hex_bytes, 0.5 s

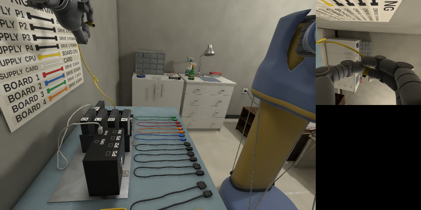R -255 -44 572, -10 18 98, -1 -98 18, 0, tips 0 -18 158, 15 -5 156, -15 9 162. Base. Camera 1231, 3 41 91, 100 -7 0

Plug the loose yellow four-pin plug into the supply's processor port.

9892A17F57FD880B05FFF800800800800800800800800800800800800
